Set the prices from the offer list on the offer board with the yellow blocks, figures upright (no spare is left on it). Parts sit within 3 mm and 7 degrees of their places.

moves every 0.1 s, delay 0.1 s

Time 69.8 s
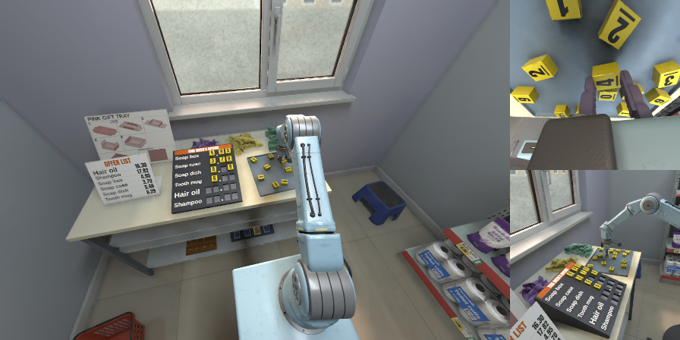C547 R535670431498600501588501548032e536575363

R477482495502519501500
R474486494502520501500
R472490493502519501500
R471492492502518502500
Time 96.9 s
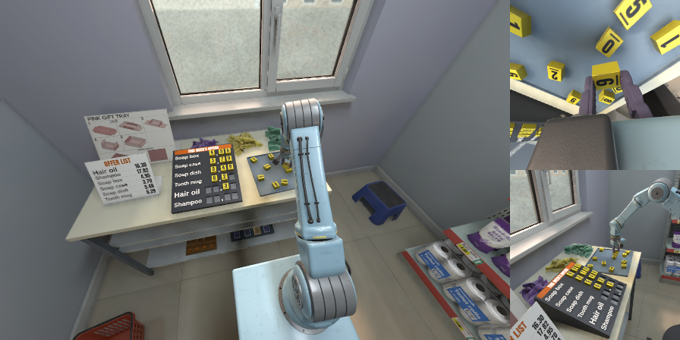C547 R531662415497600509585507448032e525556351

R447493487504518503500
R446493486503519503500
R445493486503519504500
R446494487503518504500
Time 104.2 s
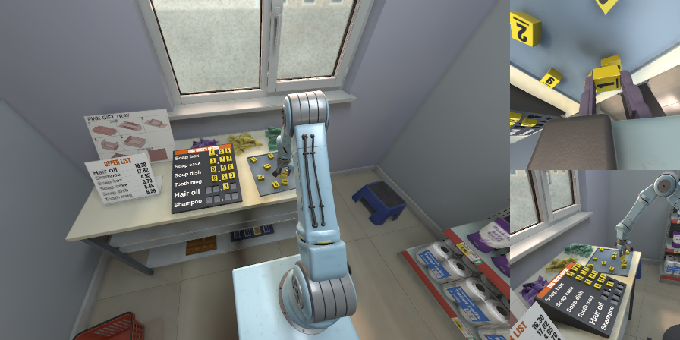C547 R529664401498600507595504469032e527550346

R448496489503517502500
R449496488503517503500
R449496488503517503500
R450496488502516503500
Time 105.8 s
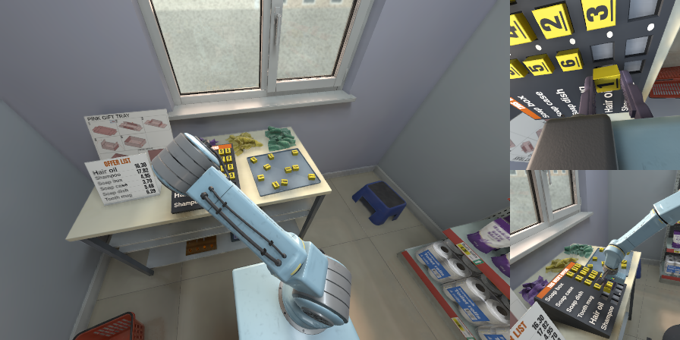C547 R441661380494597524521525405032e464560309

R500509503
hold
hold
hold
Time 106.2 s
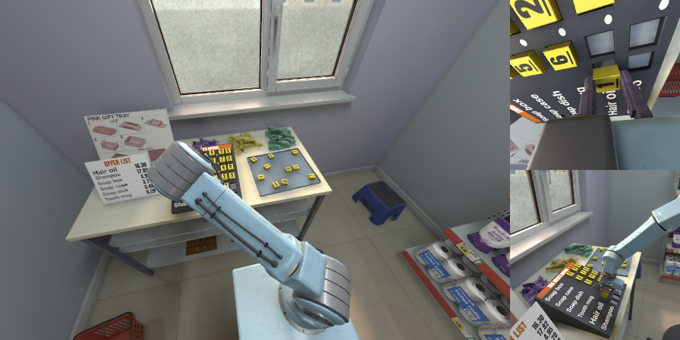C547 R440664381494597525520525405032e463562310

R500506503499500499500
R500511504
R500512504499499499500
R500509503500499500510
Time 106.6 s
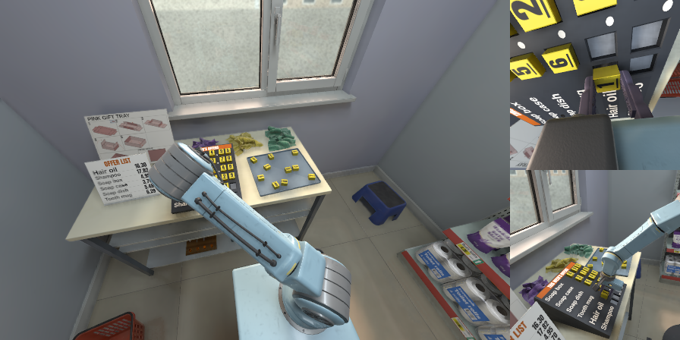C547 R440667382495597524520524405032e462564312

R500505502500500500506
hold
hold
hold
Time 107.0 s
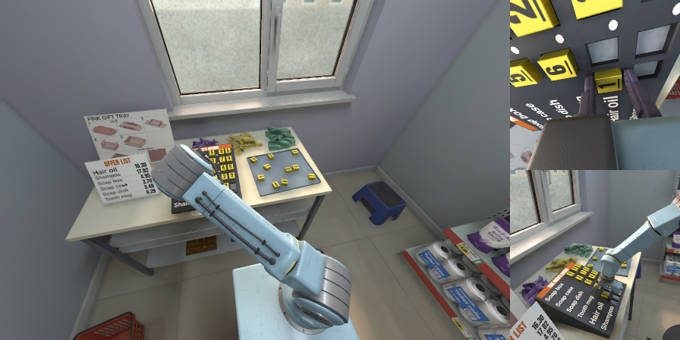C547 R440669383495597523520524405038e461565313

hold
R501488498499504501500
R503478497498509502503
R514479500498513503500
R525488505497516503500e506492501
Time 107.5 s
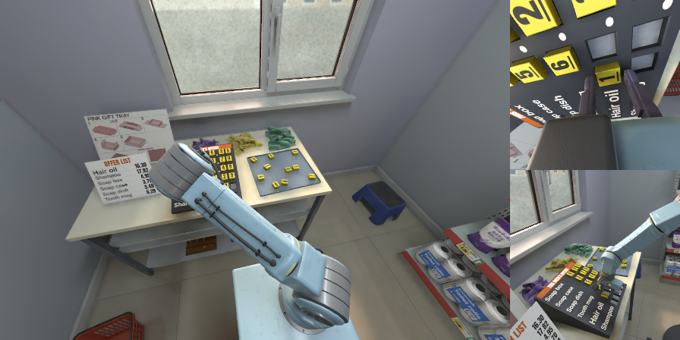C547 R441663382495597522512523403041e463561311

R532495509496518503500
R533498510496518503500
R534500511496519503500
R534501512496519503500
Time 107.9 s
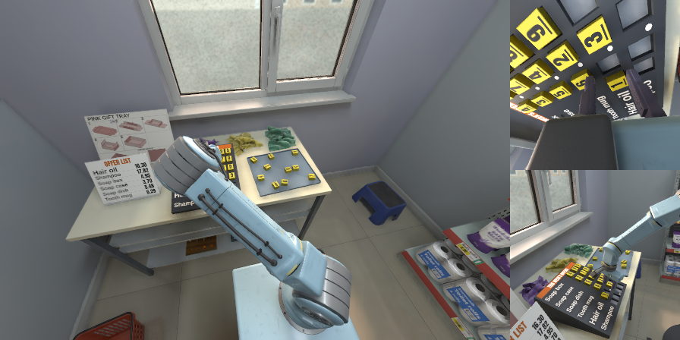C547 R455661386496598518485517403041e467560315

R533503512497518502500
R534503511497518502500
R533502511497518502500
R534502512496518502500
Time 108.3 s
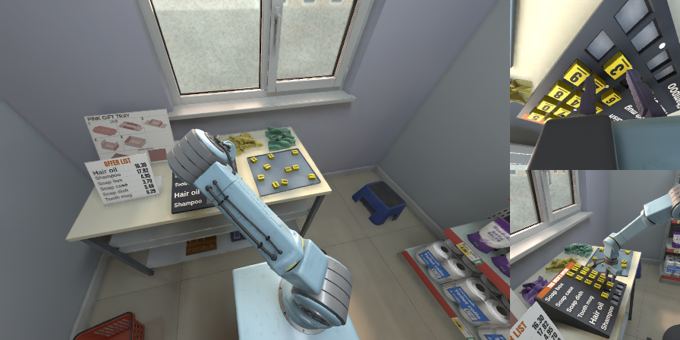C547 R470662391497599514458511410041e471561321

R533503511496518502500
R533503511497519502500
R533503511497519501500
R533503511497518501500
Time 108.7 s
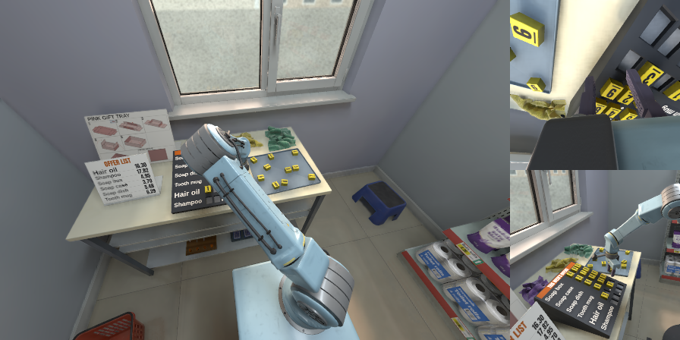C547 R484663396497600509434505425041e475563329

R534503512497518501500
R533503511497518501500
R533504511497518500500
R533505511497518500500
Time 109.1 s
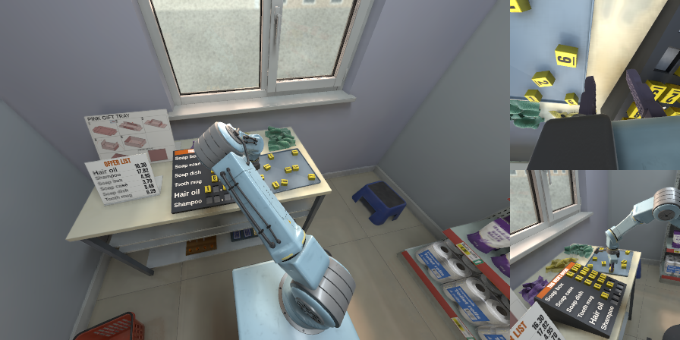C547 R498664401498600505416501446041e479567336

R531509511497518500500
R528513510497518500500
R516516505498515500500
R505515501498511500500
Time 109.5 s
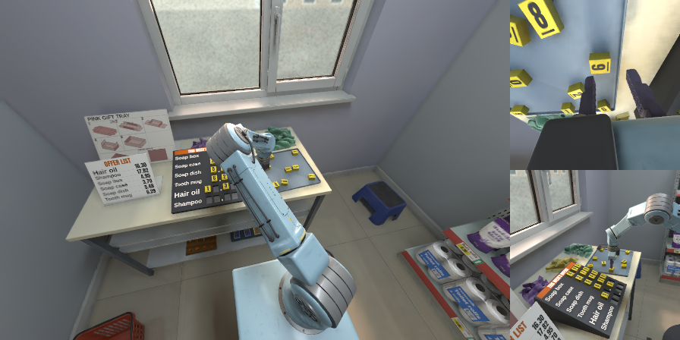C547 R511669405499600501405499470041e483574344

R500509500499506500500
hold
hold
hold
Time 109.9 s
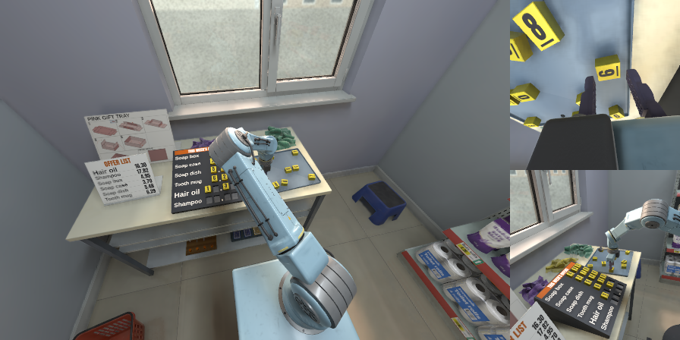C547 R511672406499600499403499478041e482576345

R500506500
R499512500
R499513500
R500508500501499500460
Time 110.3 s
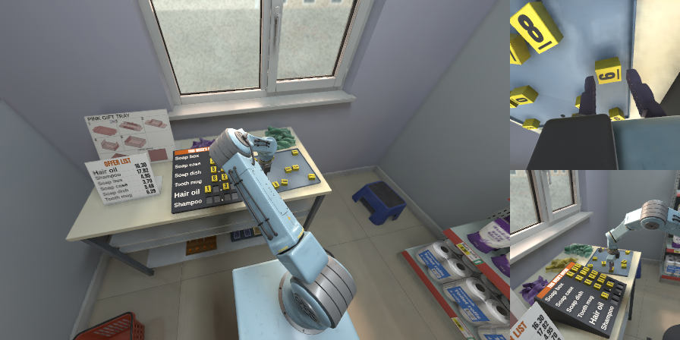C547 R511675405499600499403499477041e482578346

R500505500
R500502500500500500500
hold
R500502500
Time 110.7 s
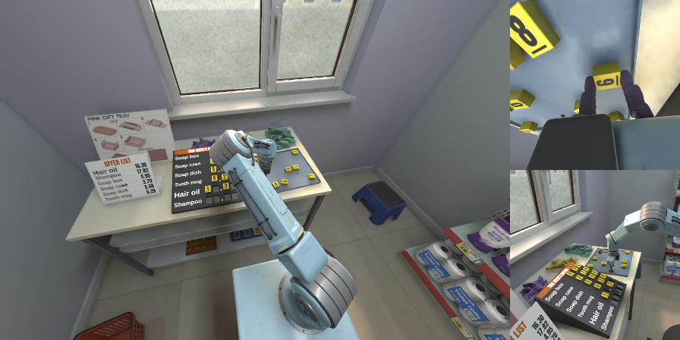C547 R511677406499600500403499477032e482579346

hold
hold
R500488500500496500500
R499475499501491500500
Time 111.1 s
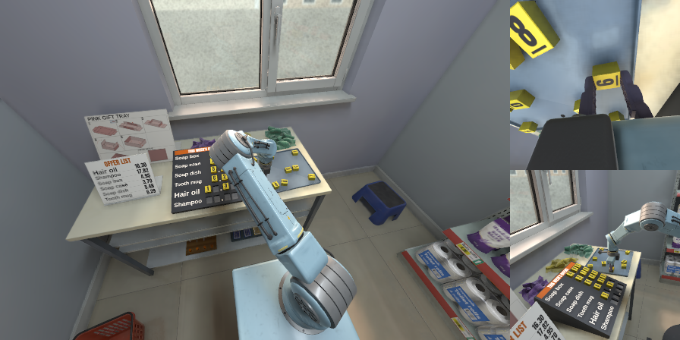C547 R511675405499600500403499475032e482577345

R492471496502487500500
R483476493503484500500
R476482491503482500500
R472487489503481500500
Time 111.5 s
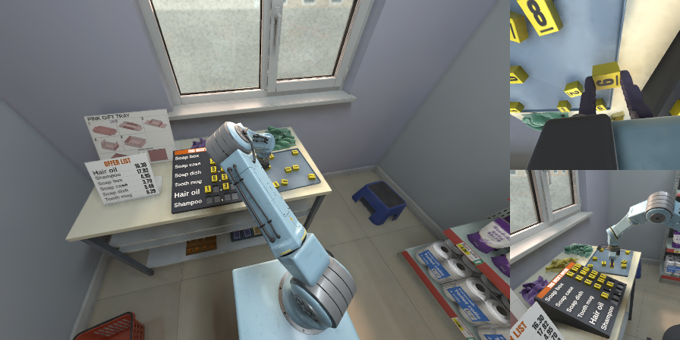C547 R504664403498600504412500453032e482567339

R471491489503481499500
R470492488503482499500
R469493488503482499500
R469494488503482499500
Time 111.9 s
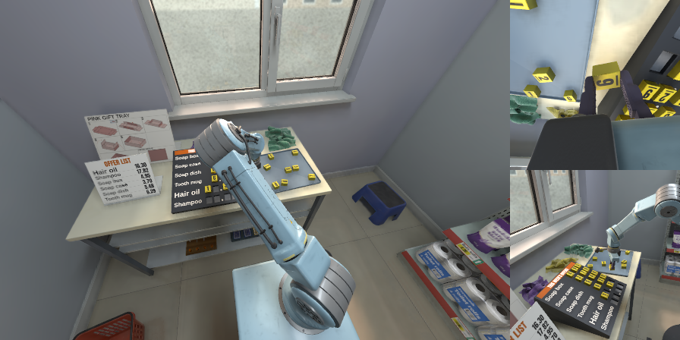C547 R493661398497600508426503433032e479562332

R470496488503482499500
R470495488504482499500
R470495488504482499500
R469495488503481498500
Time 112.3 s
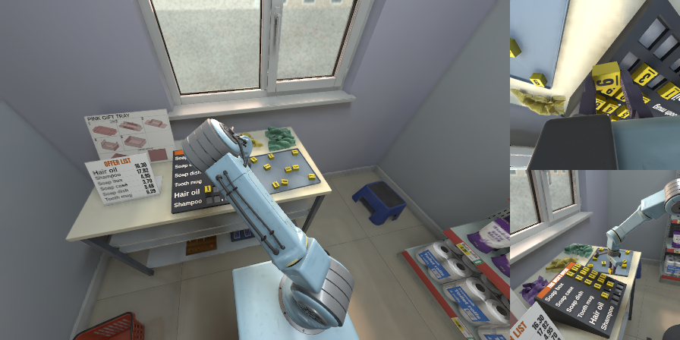C547 R480659393496599512447509416032e476558325

R470496488503482498500
R469497488504482498500
R469497488504482497500
R469497488504482497500
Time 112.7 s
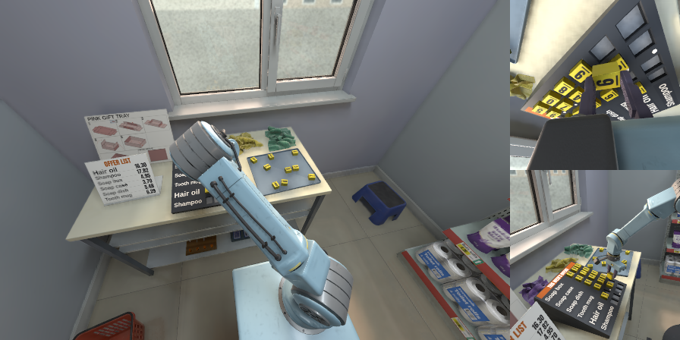C547 R465657387495598517476516404032e472555316

R469499489504482497500
R470501490504482497500
R471508492504482497500
R475514495503483497500
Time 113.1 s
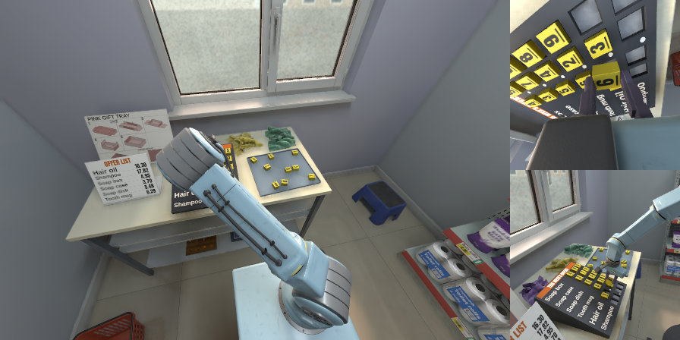C547 R452658382494597522503522403032e468556311

R485516500503486497500
R494515503502489498500
R499509502501494499500
hold
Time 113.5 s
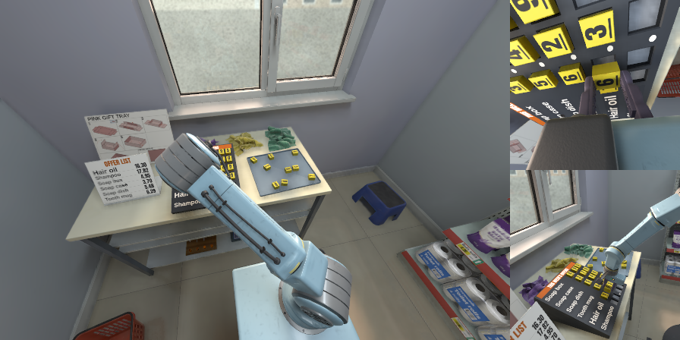C547 R448664383494597524520525405032e466559313

hold
hold
R501506503
R501511504
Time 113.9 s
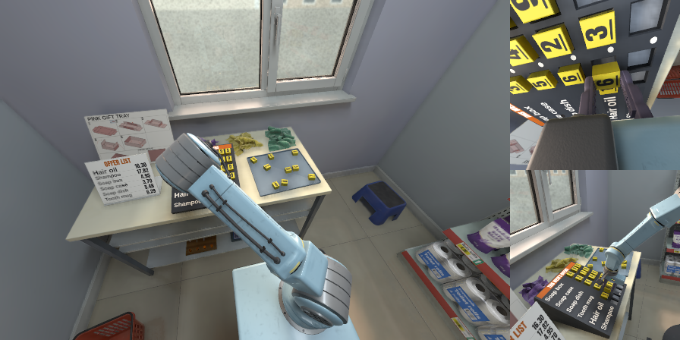C547 R448665383494597524520525405032e466560314

R500512504500499500500
R499509503500499500510
R500506503500500500506
hold
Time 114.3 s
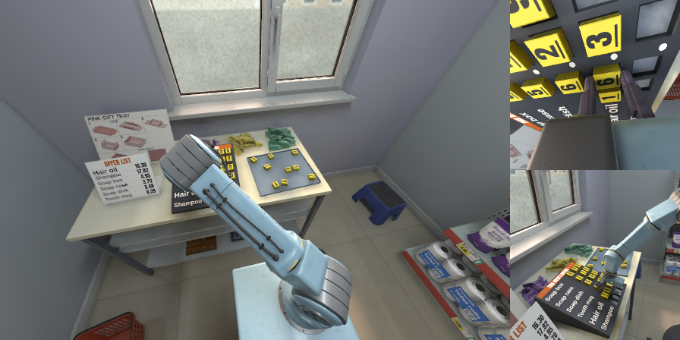C547 R448669384494597524520525405038e466562316

hold
hold
hold
R501488497500496499500
R505478496499492498503
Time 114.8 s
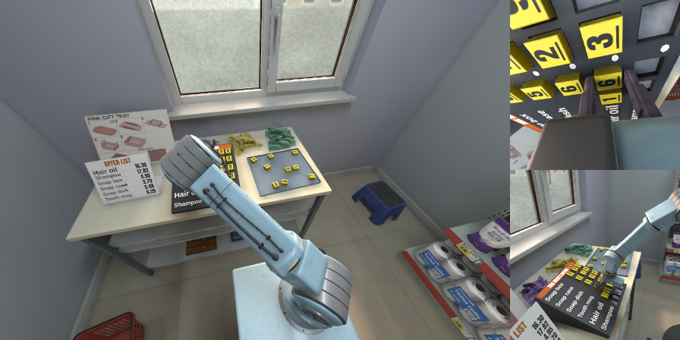C547 R448669384494597524521525405038e466562316

R521479498498487496500
R538488503497483495500
R548495506497481495500
R550499508497481495500
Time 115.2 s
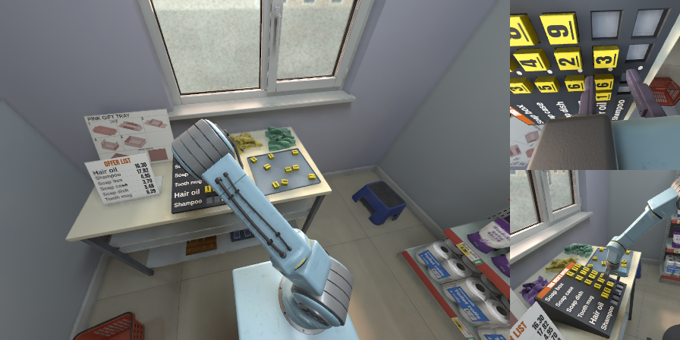C547 R462661385494598519545520413041e478552320

R549502508496482495500
R550502508496482496500
R549503508497481496500
R550503509497481496500
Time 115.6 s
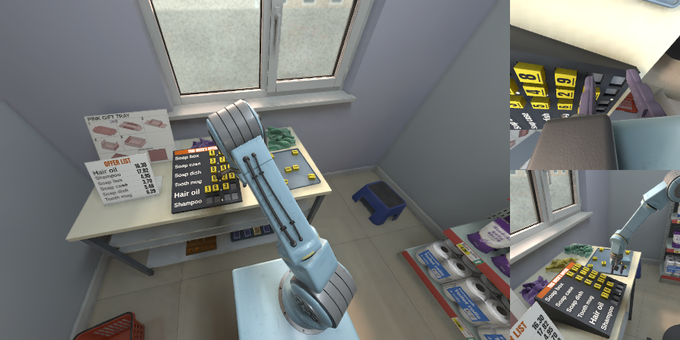C547 R484662389496599514569513429041e493548330

R549503508496482497500
R550503508496481497500
R551503508496481497500
R549504508496481497500
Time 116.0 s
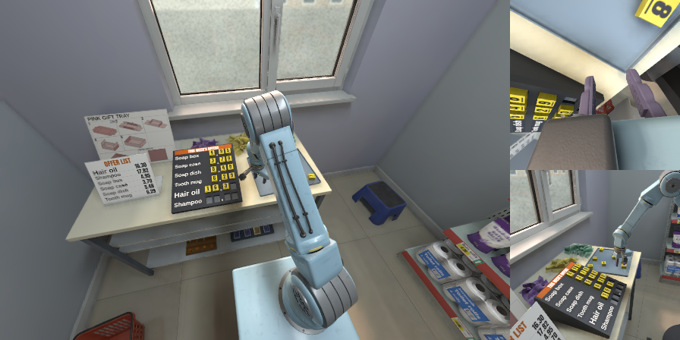C547 R505663392497600507587506451041e509548339

R550504508497481498500
R549506508496481498500
R546510507496481498500
R541514507496482499500
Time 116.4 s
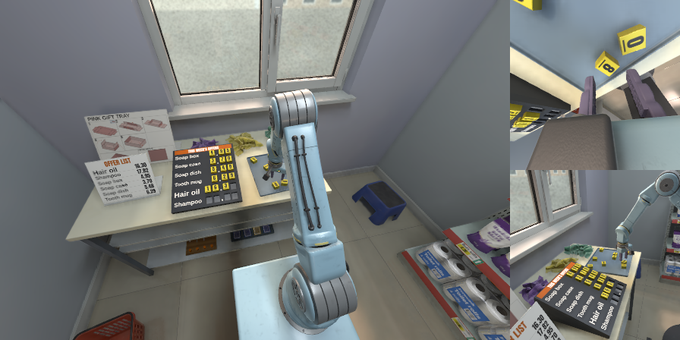C547 R524665396499600502597502474041e521549344

R525516504498489499500
R508515501
R499509500
hold
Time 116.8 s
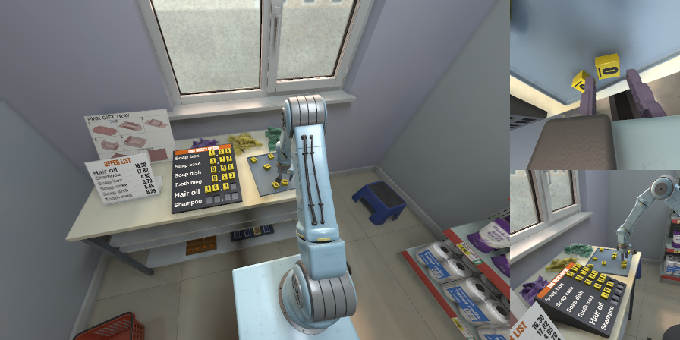C547 R533672397500600499599500488041e530554350

R500500500
hold
R500501500
R500507500500500501500
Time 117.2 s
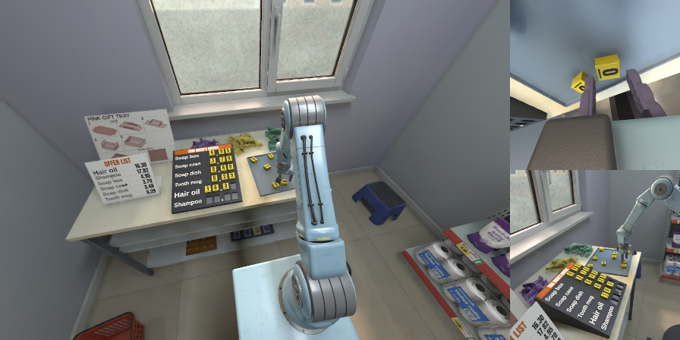C547 R533672397500600500599500487041e529554350

R499512500
R499512500
R499509500500500500460
R500505500
